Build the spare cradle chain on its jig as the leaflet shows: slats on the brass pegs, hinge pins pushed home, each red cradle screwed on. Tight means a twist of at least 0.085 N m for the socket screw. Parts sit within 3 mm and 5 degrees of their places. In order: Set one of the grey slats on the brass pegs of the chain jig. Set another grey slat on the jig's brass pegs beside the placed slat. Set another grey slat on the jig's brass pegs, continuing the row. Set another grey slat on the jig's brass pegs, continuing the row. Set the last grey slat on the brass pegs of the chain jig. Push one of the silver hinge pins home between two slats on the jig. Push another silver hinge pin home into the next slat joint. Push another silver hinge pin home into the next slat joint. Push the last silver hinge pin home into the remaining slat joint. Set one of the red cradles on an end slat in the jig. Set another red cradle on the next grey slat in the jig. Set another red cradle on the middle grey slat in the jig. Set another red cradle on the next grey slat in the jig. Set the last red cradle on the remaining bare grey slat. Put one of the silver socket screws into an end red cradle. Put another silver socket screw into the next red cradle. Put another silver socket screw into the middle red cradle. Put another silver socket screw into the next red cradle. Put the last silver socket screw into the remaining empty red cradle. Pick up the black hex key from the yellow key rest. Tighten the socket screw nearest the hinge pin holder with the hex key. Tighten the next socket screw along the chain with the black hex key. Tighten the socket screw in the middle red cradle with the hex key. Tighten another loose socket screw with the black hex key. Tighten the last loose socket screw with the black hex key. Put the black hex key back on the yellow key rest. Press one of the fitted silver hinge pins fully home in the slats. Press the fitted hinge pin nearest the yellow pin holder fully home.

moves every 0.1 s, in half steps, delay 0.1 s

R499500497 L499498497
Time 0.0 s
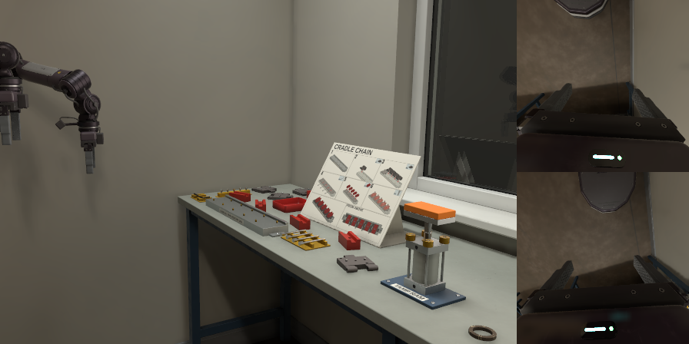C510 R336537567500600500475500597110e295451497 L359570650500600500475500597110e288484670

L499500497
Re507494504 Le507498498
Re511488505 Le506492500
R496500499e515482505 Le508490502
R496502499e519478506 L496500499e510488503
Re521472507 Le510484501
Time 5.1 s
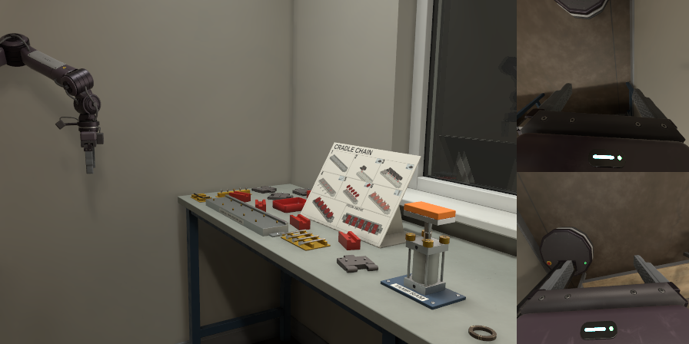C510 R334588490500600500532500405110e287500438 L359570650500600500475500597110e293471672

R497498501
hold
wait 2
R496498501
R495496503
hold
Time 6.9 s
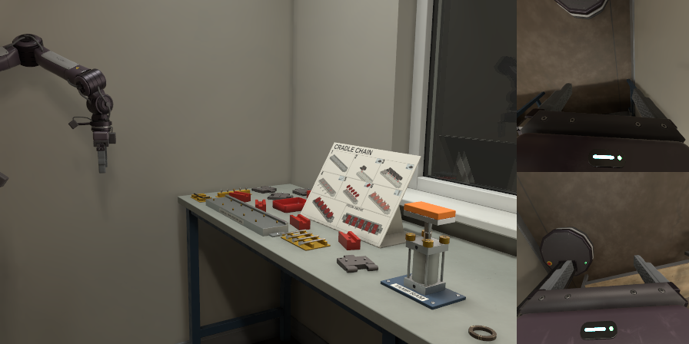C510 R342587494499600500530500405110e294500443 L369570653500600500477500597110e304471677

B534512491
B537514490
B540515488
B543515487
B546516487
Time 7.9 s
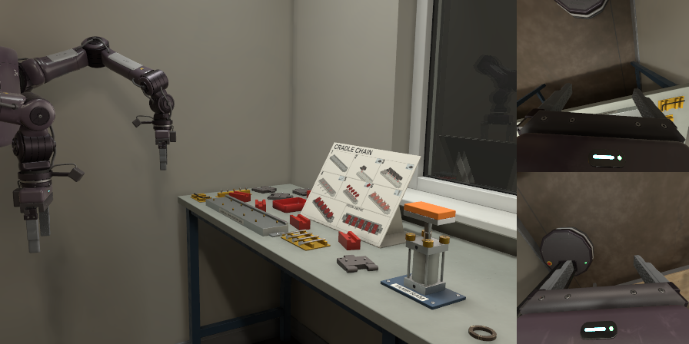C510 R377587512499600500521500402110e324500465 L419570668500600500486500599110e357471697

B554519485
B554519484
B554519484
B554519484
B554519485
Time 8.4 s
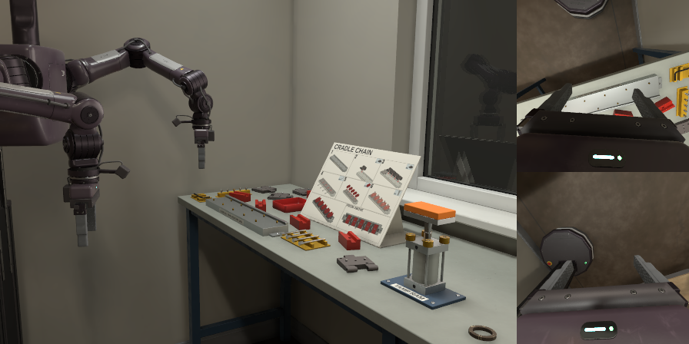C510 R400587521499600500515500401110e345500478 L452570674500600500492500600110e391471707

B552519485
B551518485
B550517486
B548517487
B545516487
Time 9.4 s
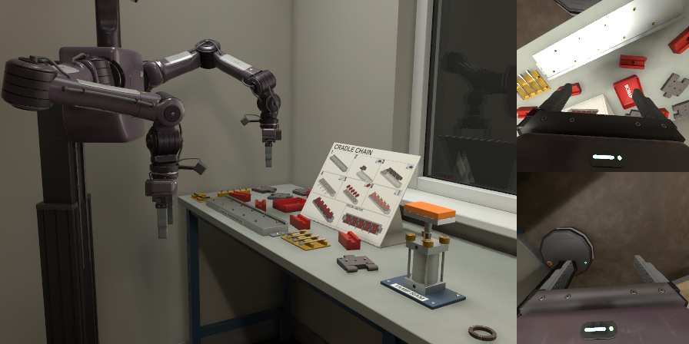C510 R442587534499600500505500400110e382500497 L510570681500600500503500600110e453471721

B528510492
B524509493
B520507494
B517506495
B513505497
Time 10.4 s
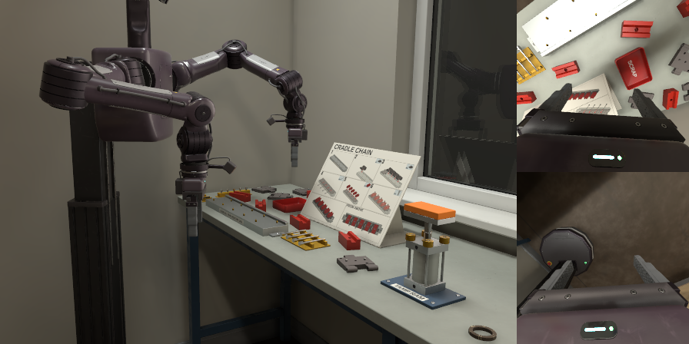C510 R458587538499600500501500400110e396500503 L531570682500600500506500600110e475471724

hold
hold
L495504515500502500488e499512510
L492508531500506500500e494524525
L487514557500512500500e486536544
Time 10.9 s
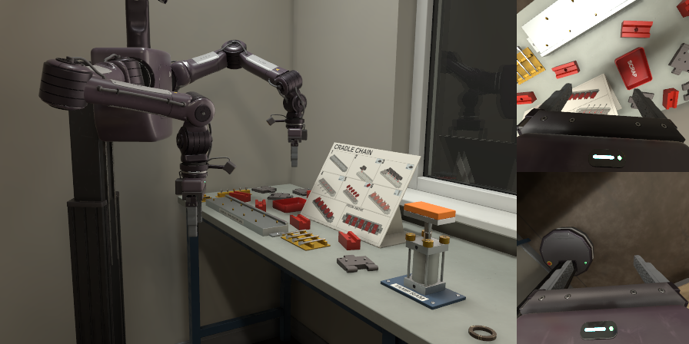C510 R458587538499600500501500400110e397500503 L531570682500600500507500600110e475471725

L484522579500516500500e476528551
L482528593500518500500
L481528595500520500500e465526552
L479528594500520500500
L481528595500520500500e463528545
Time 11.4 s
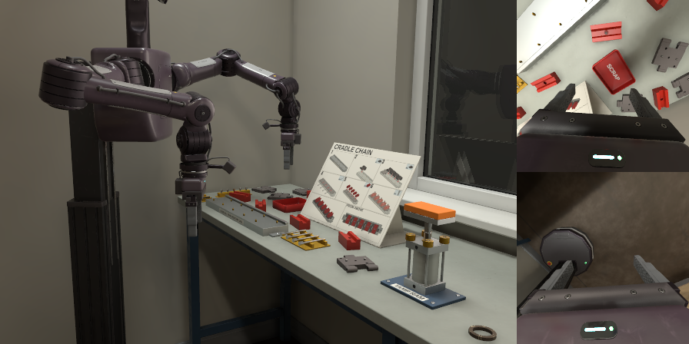C510 R457587538499600500501500400110e396500503 L527577704500600500522500598098e467479739

L481528595500520500500e467530538
L480528597500520500500e466524534
L480528597500520500500e468526530
L481528595500520500500e471524525
L482528593501522498500e472528523
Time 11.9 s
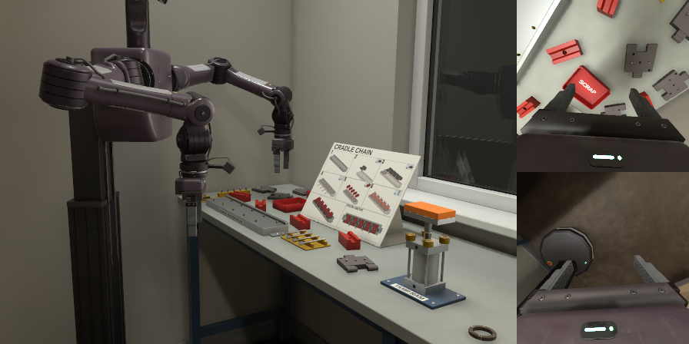C510 R457587538499600500501500400110e397500503 L522585730500600499540501592098e456486750

L482526593501522498500e478526516
L481526595502520501500e481526515
L482526593500520500500
L481528595500520500500
L481528595501520498500e496524501
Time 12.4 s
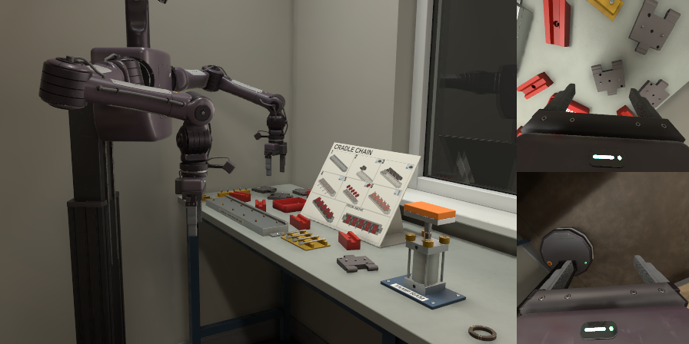C510 R457587538499600500501500400110e397500503 L517593756500600499558501582098e449493755

L480528590503520499500e502522501
L481528586502518501500e516520490
L486528577500518500500e523524486
Re504498499 L487530567501516498500e523528486
L490526547501510498500
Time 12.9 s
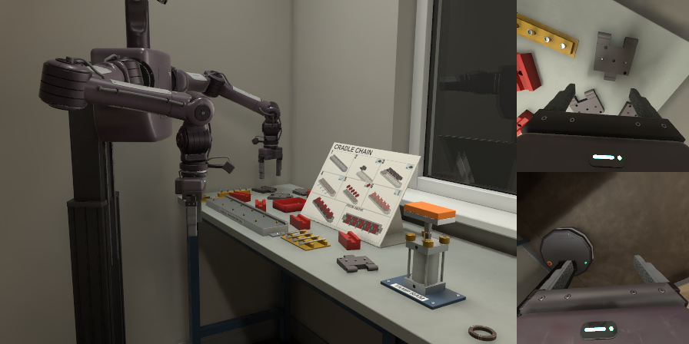C510 R457587538499600500501500400110e396501503 L513601781499600499572501570098e451499754

L492522525500506500500
L495514509
hold
hold
hold
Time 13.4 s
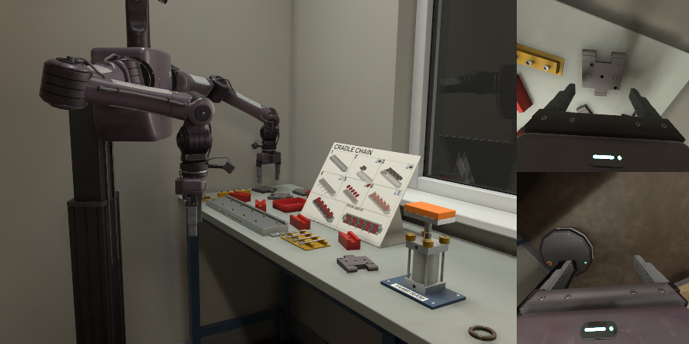C510 R458587538499600500501500400110e397500503 L511607788499600499576501566098e454503752

hold
L497496497
hold
L497496497
hold
hold
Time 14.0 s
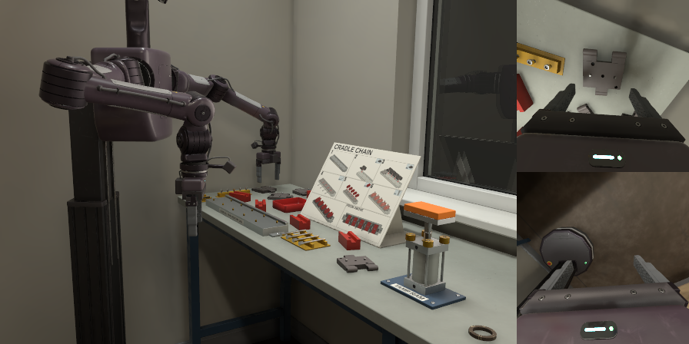C510 R457587538499600500501500400110e397500503 L511606788500600500575501566098e454503752

hold
L496508499
L496522499
L497532497
L497534497
L496530499503498499500
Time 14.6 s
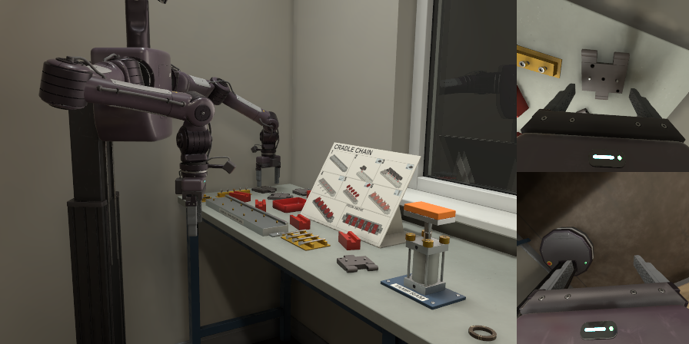C510 R457587538499600500501500400110e397500503 L511612788500600499575501566098e455505751

L497524497
L497514497
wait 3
L496496499500500500460
L496498499500500500460
L498498499500500500460
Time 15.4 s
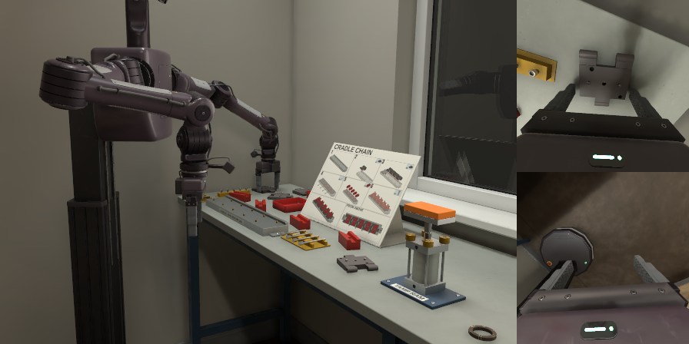C510 R457587538499600500501500400110e397500503 L511616788500600500575500566098e456509750

hold
hold
L497498497500500500460
L496498499500500500490
L498498499500500500490
L498490499500500500490
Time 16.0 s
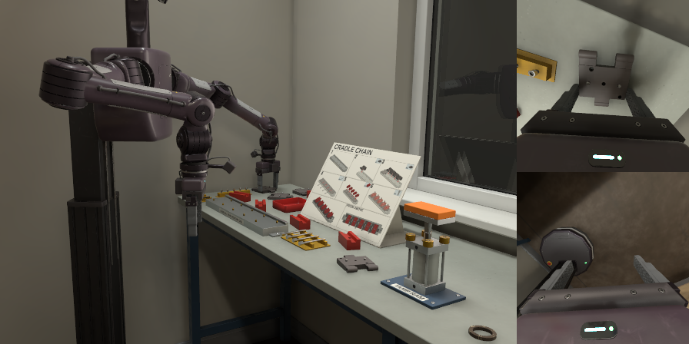C510 R457587538499600500501500400110e397500503 L511616788500600500575500566084e456509750

L499478497
L498464499
L496450499
L497450497
L497458497
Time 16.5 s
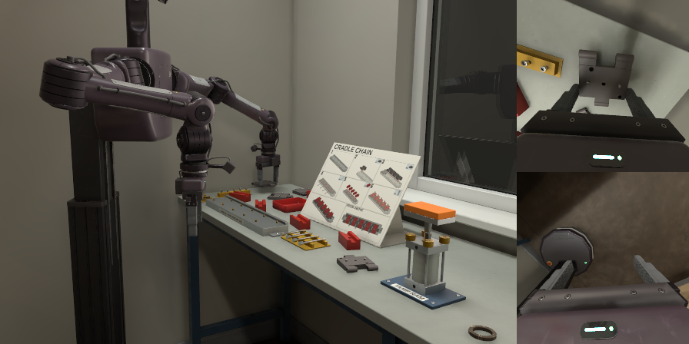C510 R458587538499600500501500400110e397500503 L511608788500600500575500566083e454505752

L498472499
hold
hold
hold
hold
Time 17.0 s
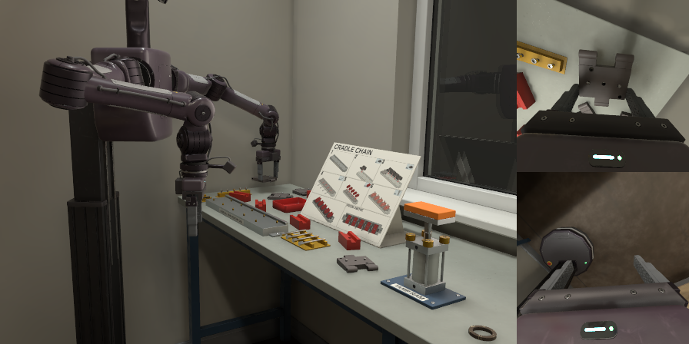C510 R458587538499600500501500400110e397500503 L511604788500600500575500566083e452502754

B501496500
B505485501
B510470503
B514458504
B515452504
B514454503
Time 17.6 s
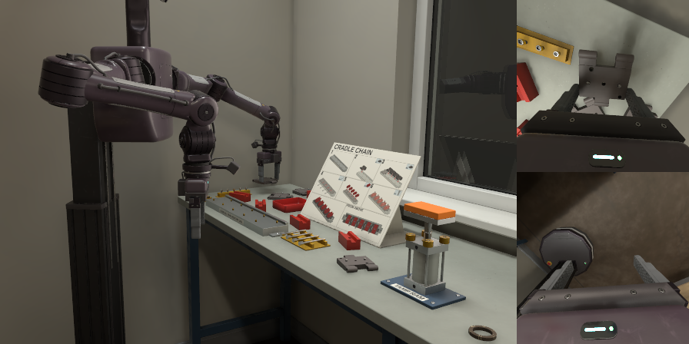C510 R461587528499600499502499400110e401500491 L512605778500600500574500567083e454502743

B511464502
B507479502
hold
hold
hold
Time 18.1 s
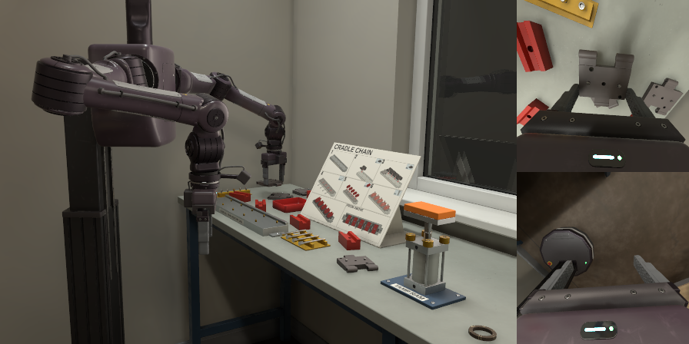C510 R467588510499600501503501400110e406500474 L516603760500600501574500567083e457502726

L499496496
hold
hold
hold
hold
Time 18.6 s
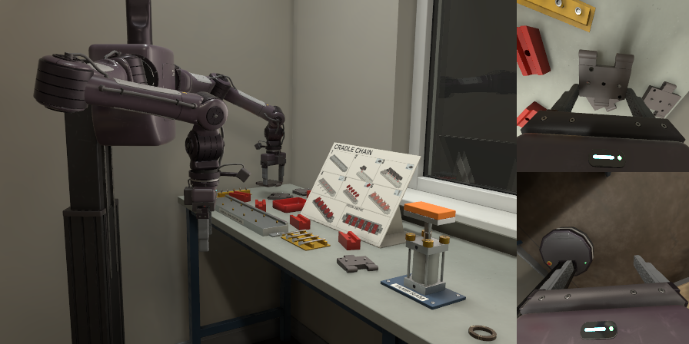C510 R466587511499600500503500400110e406500475 L516604762500600500574500567083e457502727

hold
hold
L487496488500502500500
L474494475500504500500
L456492459500506500500
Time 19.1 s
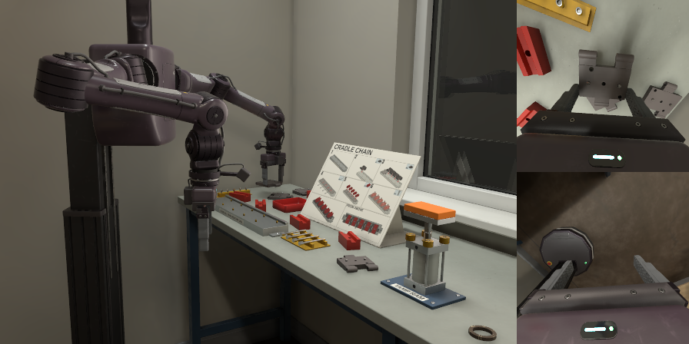C510 R466587512499600500503500400110e406500475 L515604761500600500574500567083e456501728

L438492443500508500500
L429492434500510500500
L424492428498510499500
L425492426498510499500
L425494426500512500500
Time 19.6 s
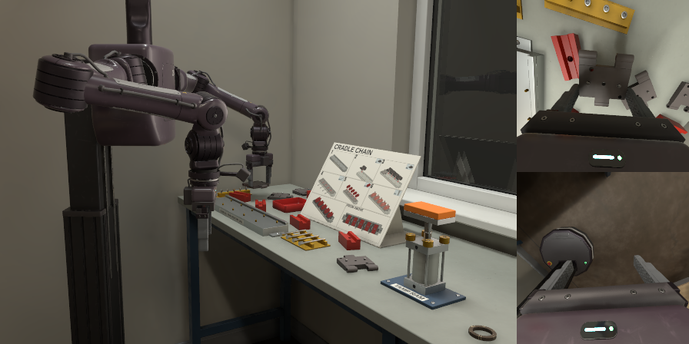C510 R466587512499600500503500400110e406500475 L498603746500600500579500561083e433498736

L425494426499512502500
L424494428497512501500
L425494431498510499500
L427496433500510500500e437506493
L432500437499510502500
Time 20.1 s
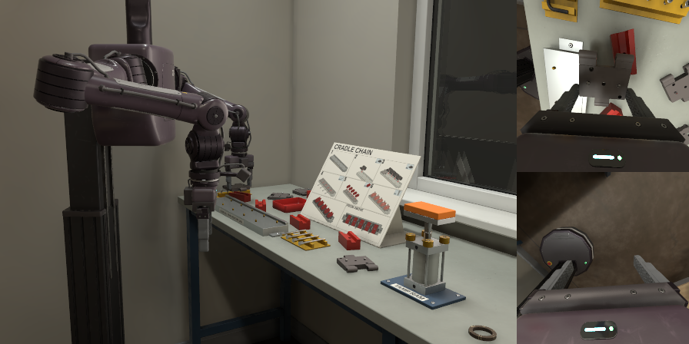C510 R466587511499600500503500400110e406500475 L478601727500600500585500552083e413498737

L440506444497508501500
L456512459500506500500
L476514476500504500500
L488510490
hold
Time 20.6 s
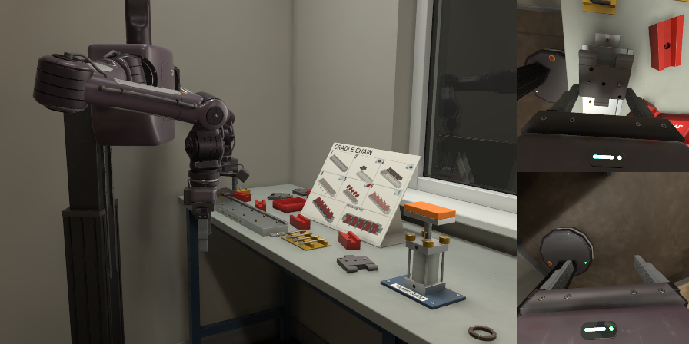C510 R466587511499600500503500400110e406500475 L464604714500600500588500547083e404499735

L497498501
hold
hold
hold
hold
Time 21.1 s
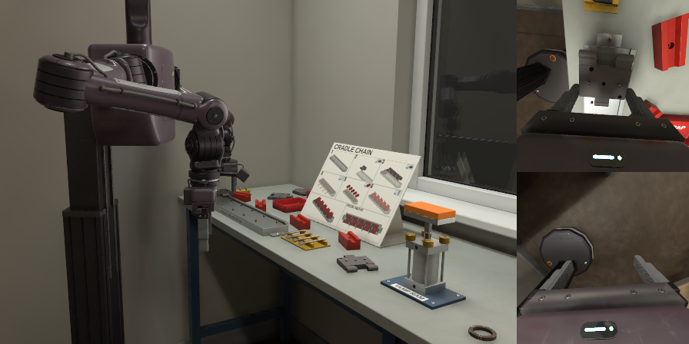C510 R466587511499600500503500400110e406500475 L464604713500600500589500546083e403498735

L500500500
hold
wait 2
L498500499
L498502499
L498506499
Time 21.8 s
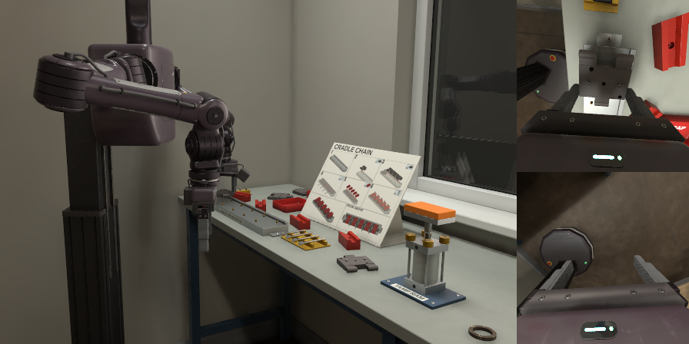C510 R466587511499600500503500400110e406500475 L464605714500600500589500546083e404498735

L498506499
L496506499
L496506499
L498506499
L498506499
